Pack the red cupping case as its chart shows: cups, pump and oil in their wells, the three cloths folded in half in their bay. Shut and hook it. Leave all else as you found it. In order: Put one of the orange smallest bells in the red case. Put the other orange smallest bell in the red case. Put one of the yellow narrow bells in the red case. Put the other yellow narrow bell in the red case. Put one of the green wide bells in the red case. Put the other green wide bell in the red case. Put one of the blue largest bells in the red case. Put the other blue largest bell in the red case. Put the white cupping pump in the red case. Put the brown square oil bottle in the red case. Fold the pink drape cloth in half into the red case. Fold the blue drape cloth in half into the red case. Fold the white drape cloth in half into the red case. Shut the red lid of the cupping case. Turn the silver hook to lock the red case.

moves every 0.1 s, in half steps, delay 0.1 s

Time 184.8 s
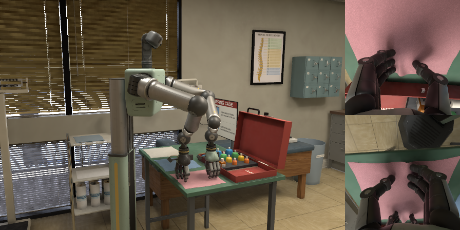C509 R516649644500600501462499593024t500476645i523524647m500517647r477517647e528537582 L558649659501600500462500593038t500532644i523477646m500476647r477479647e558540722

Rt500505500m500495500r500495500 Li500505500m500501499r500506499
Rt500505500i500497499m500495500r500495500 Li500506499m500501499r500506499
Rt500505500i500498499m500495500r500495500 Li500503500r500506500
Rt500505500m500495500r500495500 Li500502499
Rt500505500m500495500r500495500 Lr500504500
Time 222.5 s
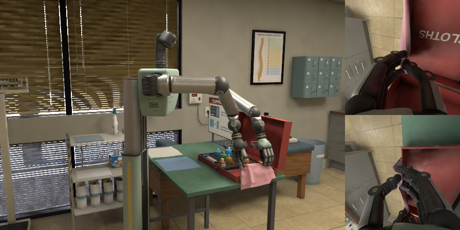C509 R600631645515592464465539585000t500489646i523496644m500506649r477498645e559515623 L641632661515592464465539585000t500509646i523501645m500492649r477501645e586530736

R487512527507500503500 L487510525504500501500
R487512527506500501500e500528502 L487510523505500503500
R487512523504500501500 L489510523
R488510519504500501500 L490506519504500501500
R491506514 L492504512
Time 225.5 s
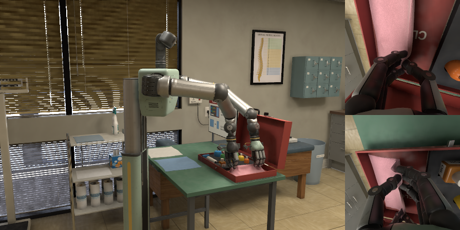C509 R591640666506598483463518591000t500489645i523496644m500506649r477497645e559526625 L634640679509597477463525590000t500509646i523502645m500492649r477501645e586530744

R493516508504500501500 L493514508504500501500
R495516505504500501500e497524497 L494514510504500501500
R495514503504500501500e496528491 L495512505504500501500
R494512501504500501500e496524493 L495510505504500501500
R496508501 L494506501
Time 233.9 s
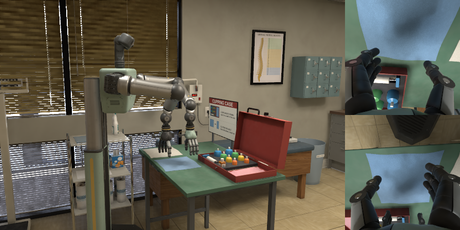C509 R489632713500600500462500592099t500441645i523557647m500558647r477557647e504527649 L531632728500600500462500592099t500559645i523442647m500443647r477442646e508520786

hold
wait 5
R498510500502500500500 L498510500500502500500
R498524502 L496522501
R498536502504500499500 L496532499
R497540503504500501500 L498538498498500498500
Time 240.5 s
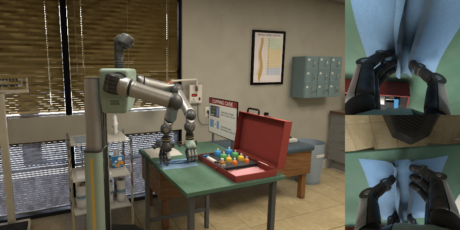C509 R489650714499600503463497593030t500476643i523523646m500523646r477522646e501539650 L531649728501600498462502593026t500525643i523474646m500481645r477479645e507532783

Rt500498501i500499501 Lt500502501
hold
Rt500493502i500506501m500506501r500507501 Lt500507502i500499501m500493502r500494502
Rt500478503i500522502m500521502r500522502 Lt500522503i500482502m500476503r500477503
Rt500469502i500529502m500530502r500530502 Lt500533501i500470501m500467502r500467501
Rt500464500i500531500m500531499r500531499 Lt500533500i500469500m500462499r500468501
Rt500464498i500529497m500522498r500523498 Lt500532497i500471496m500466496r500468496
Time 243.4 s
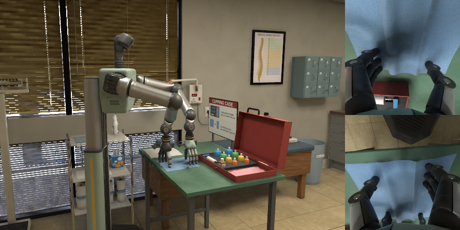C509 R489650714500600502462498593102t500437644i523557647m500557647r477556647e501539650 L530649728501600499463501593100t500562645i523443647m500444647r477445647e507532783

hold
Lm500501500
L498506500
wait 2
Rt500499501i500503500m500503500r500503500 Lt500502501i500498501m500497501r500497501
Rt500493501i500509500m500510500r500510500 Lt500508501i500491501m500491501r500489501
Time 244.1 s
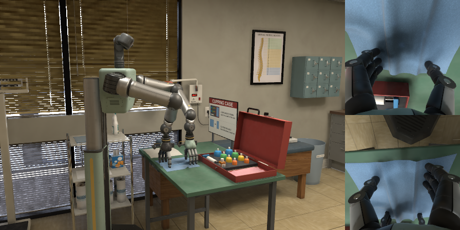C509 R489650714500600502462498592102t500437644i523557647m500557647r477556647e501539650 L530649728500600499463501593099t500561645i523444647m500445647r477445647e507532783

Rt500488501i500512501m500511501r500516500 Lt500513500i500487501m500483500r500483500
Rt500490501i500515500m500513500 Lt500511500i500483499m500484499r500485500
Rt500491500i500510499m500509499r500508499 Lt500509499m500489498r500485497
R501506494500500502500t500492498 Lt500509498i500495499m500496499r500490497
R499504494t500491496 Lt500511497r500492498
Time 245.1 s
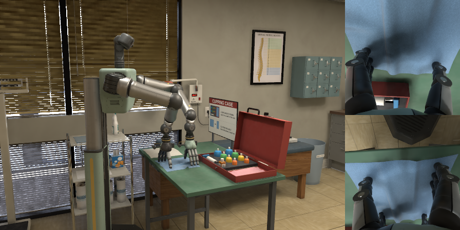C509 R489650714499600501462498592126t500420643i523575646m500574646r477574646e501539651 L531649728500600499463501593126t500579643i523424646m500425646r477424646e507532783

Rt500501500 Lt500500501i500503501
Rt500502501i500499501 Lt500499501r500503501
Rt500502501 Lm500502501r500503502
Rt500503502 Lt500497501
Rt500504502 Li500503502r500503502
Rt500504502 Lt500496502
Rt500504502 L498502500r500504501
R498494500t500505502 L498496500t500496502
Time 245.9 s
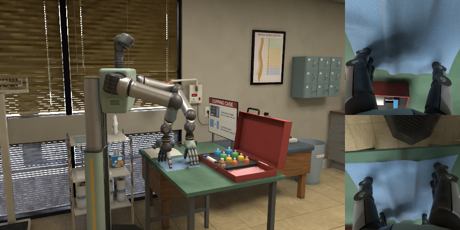C509 R489650714499600501462499592126t500421644i523575647m500574646r477574646e501539651 L531649728500600499463501593126t500578644i523425647m500425647r477425647e507532783

R498486500t500505503i500498501 L498488500i500503501
R498482500t500503502i500499500 L498482498
R498480500t500500501 L498478498t500499500i500499499m500500499r500499499
R498486500t500499499i500501499 L498484498t500501500r500498499
hold
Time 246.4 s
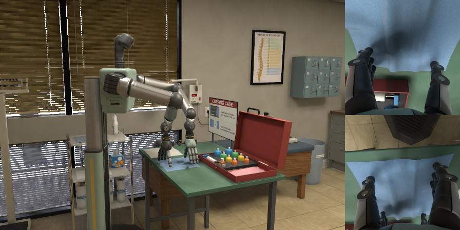C509 R489646714499600501462498592126t500425646i523573647m500574646r477574646e502537650 L530646728500600500462500593126t500574645i523428647m500427647r477428647e507530784

R500498498i500501500 Lm500499500
Lr500499500
hold
hold
Rt500503500i500497500m500497500r500497500 L498498500498498498500t500497500i500503500m500503500r500503500
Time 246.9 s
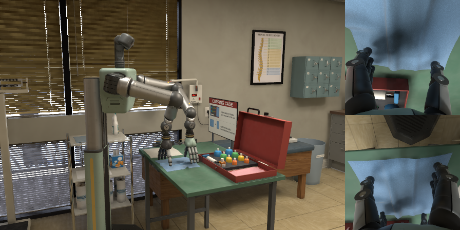C509 R489646714499600501462498592126t500424645i523574647m500574646r477574646e502537650 L530645728500600500462500593126t500576645i523426647m500426647r477426647e507530784

R498500498502500500500t500506500i500493500m500493500r500493500 Lt500493500i500506500m500507500r500507500
Rt500509500i500491500m500491500r500491500 L498500500498500498500t500491500i500509500m500509500r500510500
R497500497t500510500i500490500m500490500r500490500 L498500498t500490499i500510500m500510500r500510500
Rt500510500i500490500m500490500r500490500 Lt500491499i500510500m500510500r500510500
Rt500508500i500489500m500489500r500489500 Lt500492500i500511500m500511500r500510500
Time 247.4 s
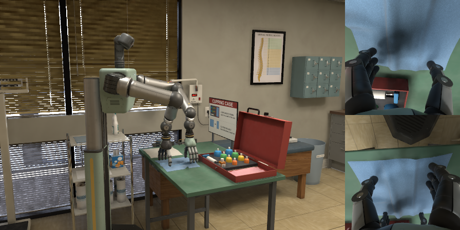C509 R489646713499600502462498592108t500436645i523561647m500561647r477561647e502537649 L530645728501600498462502592107t500564645i523439647m500439647r477439647e507530785

R498500498t500507500i500490500m500489500r500489500 Lt500494500i500511500m500511500r500511500
Rt500506500i500490500m500489500r500489500 Lt500494500i500511500m500511500r500511500
R499498496t500506500i500489500m500489500r500489500 Lt500493500i500511500m500511500r500511500
Rt500507500i500489500m500489500r500488500 Lt500492500i500511500m500511500r500511500
Rt500508500i500489500m500488500r500488500 Lt500491500i500511500m500511500r500511500
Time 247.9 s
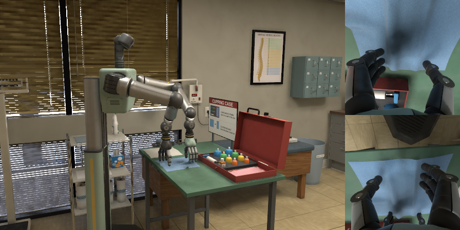C509 R489646713499600502462498592085t500444646i523547647m500546647r477546647e502537649 L530646728501600498462502592084t500556646i523454647m500454647r477454647e507530785

R498500498t500510500i500490500m500495500r500495500 Lt500491500i500505500m500505500r500505500
Rt500510500i500495500m500495500r500495500 L498500498t500490500i500505500m500505500r500505500
Rt500510499i500496500m500496500r500497500 Lt500490500i500504500m500504500r500504500
Rt500510499r500497500 L498498498t500490500
Rt500499500m500499500 Lt500501500
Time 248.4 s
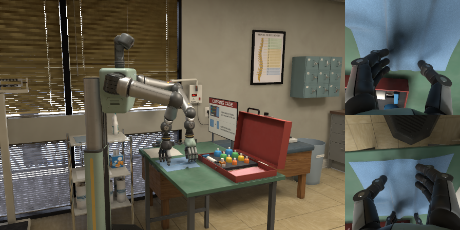C509 R489646712499600502462498592061t500458645i523536647m500536647r477536647e502537648 L530646728501600498462502592060t500542646i523464647m500464647r477464647e507530785

Rt500503499i500496499m500496499r500496499 Lt500497499i500504499m500504499r500504499
Rt500502500i500499500m500499500r500499500 Li500501500m500501500r500501500
Rt500505500 Lt500496499
Rt500502500m500500501r500500501 Lt500499500
R498502500t500505500i500498500m500497500r500498500 L498502500t500495500i500502500m500502500r500502500
R498504500t500502500i500500499m500501500r500501500 L498504500t500497500i500499500m500499500r500499500
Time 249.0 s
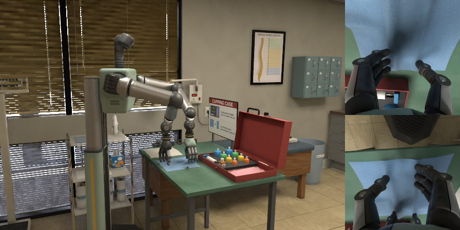C509 R489647713499600502462498592055t500462645i523534647m500534647r477534647e502537648 L530646728501600498462502592055t500539645i523466647m500466647r477466647e507530785

R498506498i500501500m500501500r500501500 L498506498t500498500i500499500m500499500r500499500
R500508498 L498508498i500499500m500499500r500499500
R500508498i500501500 L498508498
R498506500 L498506500
R498506500 L498504500
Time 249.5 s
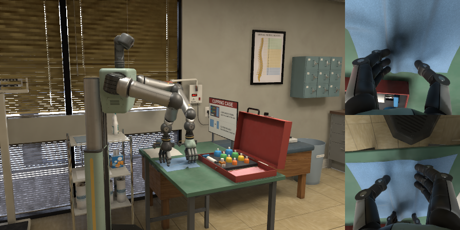C509 R489649712499600502462498592054t500463645i523535647m500535647r477535647e501539649 L531648728501600498462502592054t500537645i523465647m500465647r477465647e507532784

R498504498 L498504500
R498504498 L498504498
L498504498
R498504498
hold
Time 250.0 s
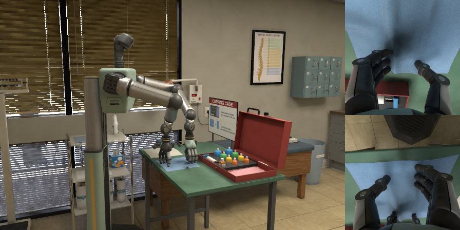C509 R489650713500600502462498592054t500463645i523535647m500535647r477535647e501539649 L530649728501600499462502592054t500537645i523465647m500465647r477465647e507532784

hold
Rt500503500i500497500m500496500r500496500 Lt500497500i500504500m500504500r500504500
Rt500507500i500493500m500493500r500493500 Lt500493500i500507500m500507500r500507500
Rt500510500i500490500m500489500r500490500 Lt500490500i500510500m500510500r500510500
Rt500506500i500492500m500493500r500493500 L498504500t500499500i500501500m500501500r500501500
Rt500506499i500498499m500498499r500498499 Lt500493499i500503499m500502499r500502499
Rt500511498i500497499m500496499r500496499 Lt500489498i500505499m500504499r500504499
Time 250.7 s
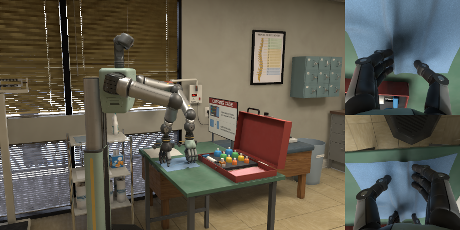C509 R489649712500600502462498592045t500465645i523527647m500527647r477526647e501539649 L530649728501600499462502592046t500535645i523470647m500472647r477471647e507533784

Rt500514497i500496499m500495498r500495498 Lt500486498i500506499m500506499r500505499
hold
Rt500511497i500496499m500496499r500496499 Lt500488498i500505499m500504499r500504499
Rt500508499i500496500m500496500r500497500 Li500505499m500504499r500504499
Rt500506499i500496500m500496500r500497500 Lt500491498i500505500r500504500
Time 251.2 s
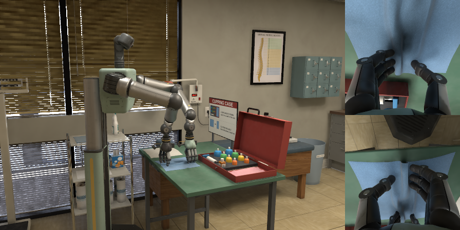C509 R489650713499600502462498592027t500478642i523524645m500522645r477521645e501540649 L530649729501600499462501592031t500527644i523475646m500478645r477476645e507533784

Rt500505500i500496500m500496500r500497500 Lt500491498i500504500m500503500r500504500
Rt500504500i500495500m500496500r500496500 Li500504500m500503500r500504500
Rt500503500 Lt500494499i500504500m500503500r500504500
Rt500501500 Lt500496500m500503500
Rt500499501r500499501 Lt500498500
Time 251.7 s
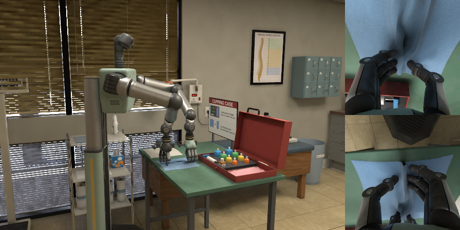C509 R489650713499600503462497592016t500483642i523522646m500517645r477517645e501540649 L531649728501600498462502592018t500518642i523481645m500482645r477481645e507533784

Rt500497502i500496500m500500501r500500501 Lt500501501
Rr500501501
Rt500497501 Lt500503502m500500501r500501501
R499502496t500497501 L496500501t500503502i500501501m500499501r500500501
R500496498i500497500 L497494503t500504502
R498490498m500501500 L497490503t500503501
Lr500501500
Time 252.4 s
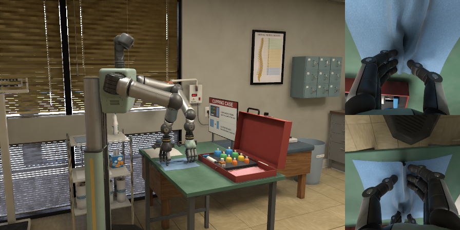C509 R489649713499600502462497592020t500480644i523519646m500517646r477517646e501539649 L530648728501600498462502592020t500520644i523482647m500483646r477482646e507532785

L496494501
Rt500497501i500503500m500505500r500505500
L498498500
hold
hold
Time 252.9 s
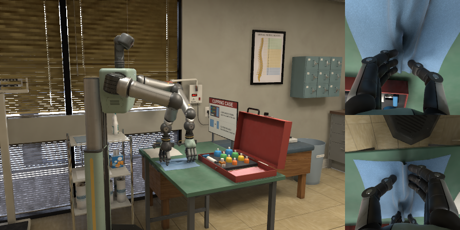C509 R489649713499600502462498592027t500477645i523522646m500522646r477521646e501539649 L530648729501600498462502592021t500521644i523482647m500483646r477482646e507532785

Rt500499500
L498500500
hold
Rr500501501
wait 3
R498498502498502500500t500496500i500504500m500503500r500504500 L497498503502500502500t500501500i500499500r500499500
R497498505498502498500t500493500i500507500m500506500r500509500 L495498505t500504500i500495500m500495500r500495500
R497498505498500498500i500506500r500510500 L495498505t500508500i500491500m500491500r500491500
Rr500508500 Lt500508500i500491500m500490500r500490500
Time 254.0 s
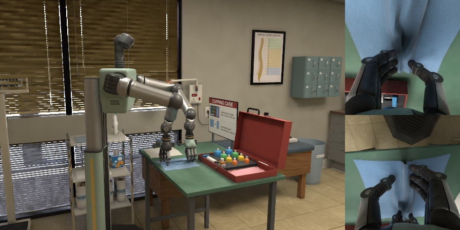C509 R489648713500600501463499593035t500473645i523526647m500525646r477526647e501539650 L530648730500600499462501592025t500523645i523479647m500480646r477480646e507532785

Rm500504501r500505500
Rr500499500
R498504498m500504501 L500502498
R498506500r500497500 L498506498
R496506501m500503500 L498506498
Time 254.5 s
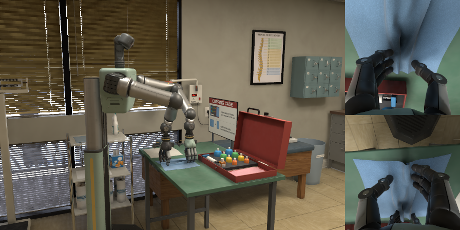C509 R489649714500600501463499593041t500470645i523528647m500528647r477531647e501539651 L530648730500600499462501592040t500530645i523472647m500472646r477471646e507532785

R498506500m500501500 L498504500
R498504498m500499500 L498504500502500500500
Rr500499500
hold
Lt500500501
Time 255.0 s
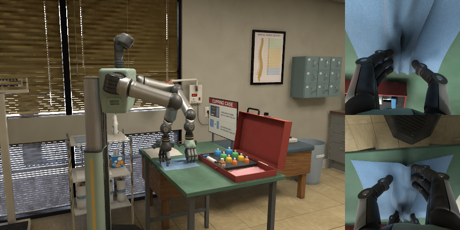C509 R489649714500600501462499593042t500470645i523528646m500529647r477529647e501540651 L530649730500600499462501592041t500530645i523472646m500472646r477472646e507533784

Rt500502500i500499500m500498500r500498500 Lt500499501i500501501m500501501r500501501
Rt500505500i500495500m500495500r500495500 Lt500496500i500505500m500504500r500504500
Rt500509500i500492500m500491500r500491500 Lt500492500i500508500m500508500r500508500
Rt500510500i500495500m500495500r500490500 Lt500495500i500505500m500505500r500505500
Rt500500499i500495500m500495500r500495500 Lt500499500i500501500m500505500r500505500
Rt500502499i500498500m500498500r500499500 Lm500505500r500505500
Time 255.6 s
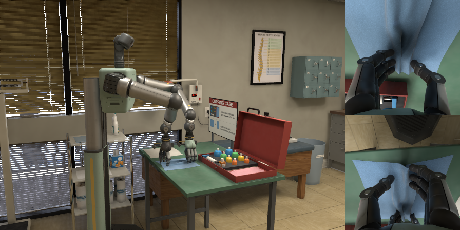C509 R489649713500600500462500593033t500473646i523523647m500523647r477521647e501540651 L530649729500600499462501592032t500527645i523474647m500478646r477476647e507532784

Rt500506498i500498499m500497499r500499499
Rt500512498i500496499m500496499r500497499 Lt500499500i500501500m500499500r500501500
R498502500t500514497i500495499m500495499r500496499 Lt500494498i500503499m500500499r500503499
Lt500490498i500505499m500502499r500505499
Rt500508497i500496499m500495499r500496499 Lt500488497i500507499m500505499r500507499
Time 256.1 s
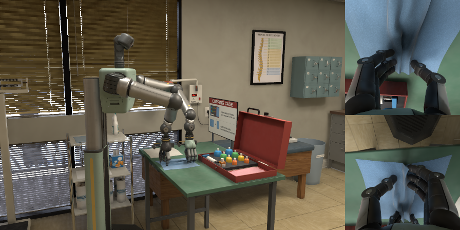C509 R489650714500600501462499593018t500483643i523518646m500518646r477517645e501540651 L530649729501600499462501593026t500524644i523475646m500481646r477477647e507533784

Rt500506498i500496499m500495499r500496499 Lr500507498
Rt500503499 Lt500493498i500505499m500504499r500508498
Rt500501500r500498500 Lt500495498i500504499m500504499r500508498
Rt500499501i500499500 Lt500496499i500504499r500506499
Rt500498502i500500501m500500501r500501501 Lt500497500m500503500r500504500
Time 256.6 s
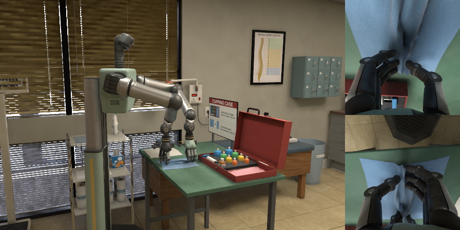C509 R489650714500600501462499593010t500487642i523515645m500514645r477513645e501540651 L530649729500600499462501592011t500515642i523480646m500486645r477483645e507533784

Rt500497502 Li500504499
Rt500497502m500501501 Li500504500m500502500r500503500
Rr500501501
Rt500498501 Lt500502501r500502500
Li500500501m500500501
Rt500502500i500498500m500499500r500498500 Lt500499500i500502500m500502500r500504500
Rt500506498i500496499m500497499r500497499 Lt500496499i500503499m500503499r500505499
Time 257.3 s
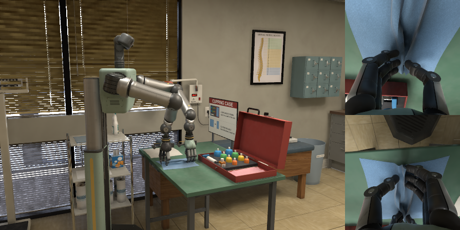C509 R489650714500600501462499593012t500484644i523515646m500514646r477513646e501540651 L530649729501600499462501593007t500514642i523484646m500489645r477485646e507533784

Rt500508497i500495499m500496499r500496499 L497502503m500503499
Rm500496499r500496499 Lt500496499i500503499m500503499r500505499
R498498500i500496499m500496499r500496499 Lt500497499r500505499
R498496500t500503499 L497500503i500502500m500503500
Rt500503500 Lt500497499
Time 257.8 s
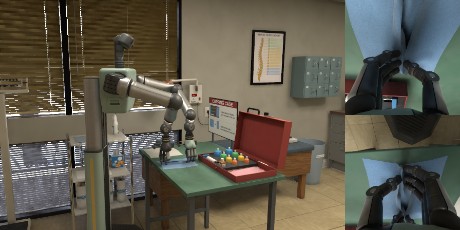C509 R489650714500600501462499593001t500491641i523510645m500510645r477509645e501540651 L530649729500600500462501593002t500510642i523488645m500490645r477489645e507533784

Ri500498500m500498500r500498500 Li500502500r500503500
Rm500497500 Lm500504499
Rt500503499i500498500r500498500 Lt500497500i500502500r500502500
Ri500498500m500496499r500498500
Rm500496499r500498500 Lm500505499r500502500
Rt500504499i500498500 Lt500497499i500502500r500502500
Rm500495499 Lt500497499m500506499r500502500
Rr500499500 Lt500496499i500502500
Rr500498500 Lm500506498r500502499
Rt500505498i500498499m500494498 Li500502499m500507498
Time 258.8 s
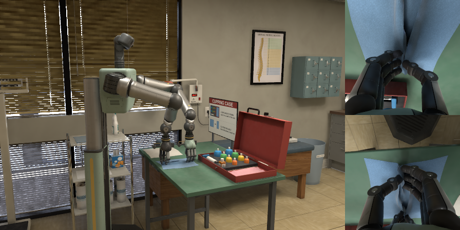C509 R489649714500600501462499593000t500492642i523506645m500510646r477505645e501540651 L530649729500600500462500592000t500508642i523491645m500490646r477494644e507533784

R500500498 Lt500495498r500502500
Li500502499
R498494498i500499500 L496496501
R498486500 L496490501i500502500
R500482500 L498484500
R498482498 L498480500
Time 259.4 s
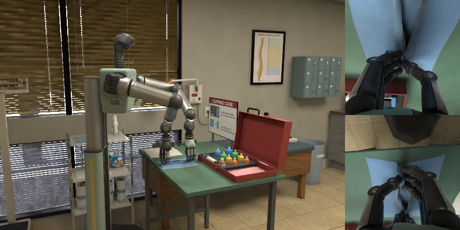C509 R489648714500600501462499593000t500492642i523505645m500510646r477504645e501539651 L530647730500600500462500592000t500508642i523492645m500491647r477495645e507532785

R498482498i500499500 L498480500i500501500m500507498r500501500
R500482500 L498482498
R500482500 L498482498
R498482498 L498482498t500495498i500501500
R498488498 L498488500
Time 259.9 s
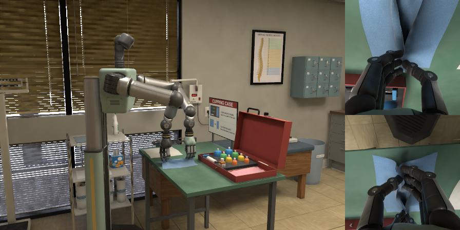C509 R489643714500600501462499593000t500492642i523505645m500510646r477504645e502536650 L530643730500600500462500592000t500508642i523493645m500492647r477496645e507529786

L498494500m500507497
Lt500495498r500501500
hold
R498498500
R495500505 L495502505m500508497
R492502512 L492504512i500501500
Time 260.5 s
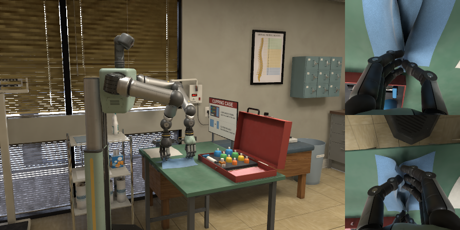C509 R489642714500600501462499593000t500492642i523505645m500510646r477504645e502536650 L529642730500600500462500592000t500507642i523494645m500492647r477497645e507528787

R490506519 L490506519
R489508525 L489506523
R489512525 L489510525
R489514523 L489514523t500494498
R489514517 L489514517
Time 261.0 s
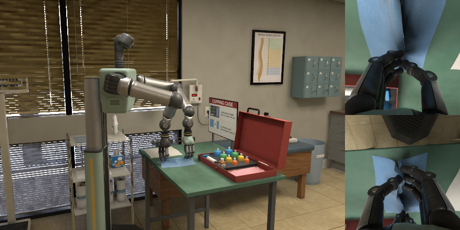C509 R487645720500600500462499593000t500492642i523505645m500510646r477504645e502538655 L527644736500600500462500592000t500507642i523495645m500492647r477497645e506529791

R492510512 L492510512
R495506505r500499500 L495504507m500509497r500501500
hold
Li500501500
hold
Lt500494498
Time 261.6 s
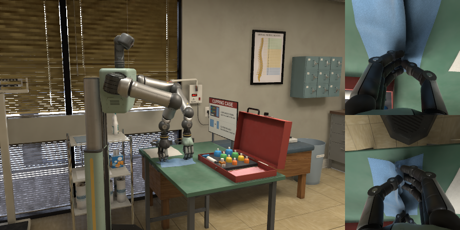C509 R486647722500600501462499593000t500492642i523505645m500510646r477503645e501540659 L526646738500600500462500592000t500506643i523496645m500491648r477498645e505531794

Rt500502499i500502500m500497499r500503500 Lt500498499i500498500m500505497r500497500
Rt500493501i500509501m500504500r500510501 Lt500507501i500490501m500497498r500489501
Rt500486502i500515501m500510500r500516501 Lt500515502i500485502m500489499r500483502
Rt500485502i500514501m500511500r500515501 Lt500516502i500486502m500487500r500484502
Ri500509501r500510501 Lm500490500r500490501
Rt500495501
hold
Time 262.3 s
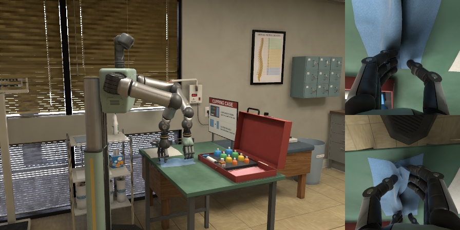C509 R486647722500600501462499593024t500478644i523520646m500520646r477520646e501540658 L526646738500600500462500592024t500521645i523480647m500480646r477480647e505531794

Lt500501500
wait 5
R498490498 L498490498
R498480498 L498480498
R499472496 L501474494
R500472490 L503474487
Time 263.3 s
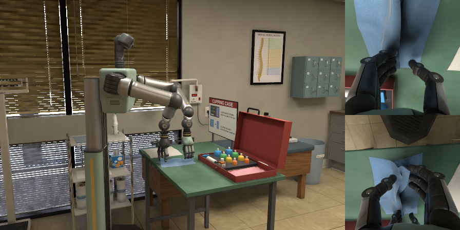C509 R486644722500600501462499593026t500478645i523520646m500521646r477521647e501538658 L526644738500600500462500592026t500523645i523479647m500479646r477479647e505529794

R507480476 L507480476
R511490465 L510488469
R513498458 L512494463
R513502456 L513500458
R515502456 L513500458
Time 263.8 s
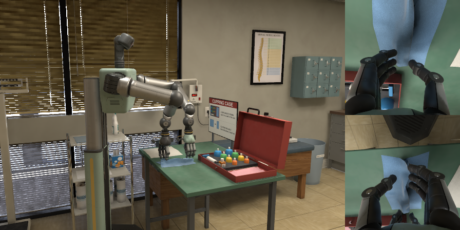C509 R489641714500600501463499593026t500478645i523520646m500521646r477521647e502536648 L529640731500600500462500592026t500523645i523479647m500479646r477479647e507529787

R512500461 L512500463
R508500472 L510500471
R506500480 L506500480
L502498491
L500498498
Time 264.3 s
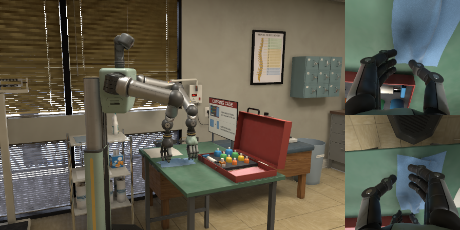C509 R492641706500600501462499593026t500478645i523520646m500521646r477521647e502535642 L532641723500600500462500592026t500523645i523479647m500479646r477479647e508530780

hold
hold
R495508507498498498500t500502500i500499500m500499500r500498500 L498506502t500498500i500502500m500501500r500502500
R492516512t500505500i500496500m500496500r500495500 L497514505t500495500i500505500m500504500r500505500
R494522510t500505500 L497520505i500505500r500505500
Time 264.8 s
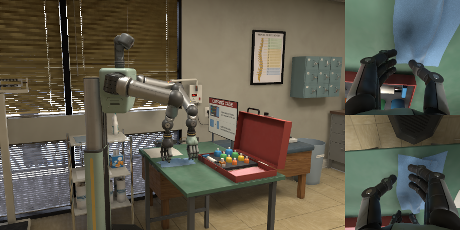C509 R491643707500600500462500592025t500478645i523520646m500521646r477520647e502536644 L533642723500600500462500592025t500522645i523480647m500479646r477480647e508531780

R498522502t500505500i500496500m500496500r500495500 L497522503t500495500i500505500m500504500r500505500
R498522500t500501500i500500501m500500501r500499500 L498522498t500499500i500501500m500499500r500501500
R498518500t500504499i500498500m500498500r500498500 L498518498500502500500t500496499i500502499m500501500r500502499
R498512500t500501500i500499500m500499500 L498512498t500499500i500501500r500501500
R498510498r500499500 L498508498m500499500
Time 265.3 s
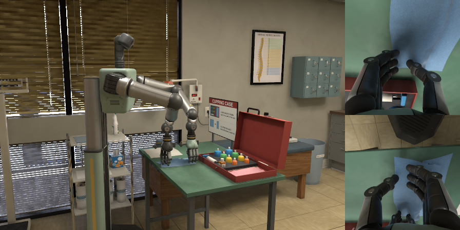C509 R491648708500600499462501592017t500483645i523517647m500518647r477516647e501539645 L533647723500600500462500593018t500518645i523485647m500482646r477485647e507534779

R498506498t500504499i500497499m500497499r500498499 L498506500t500496499i500502500m500501500r500502500
R498504498t500500501i500499500m500498500r500499500 L498504500t500494498i500504499m500503499r500504499
R499504496i500499500m500498500r500500501 L498504498t500494498
R501502494t500499500r500501500 L499504496
R503502487i500499500 L500502492t500504502i500498501m500501501r500498501
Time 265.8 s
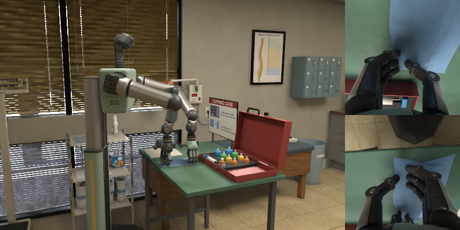C509 R491650708500600500462500592013t500485645i523515646m500516647r477514647e501540645 L533649723500600500463500593010t500512643i523487646m500485646r477488646e507535778

R504502483t500498500 L503502487r500496501
R508502478i500498500m500498500 L504502481i500495502
R509502474t500498501i500497500 L507502476i500494502m500498502r500495502
R510502471 L508504472t500501500r500498501
R512504469 L510506469m500499500
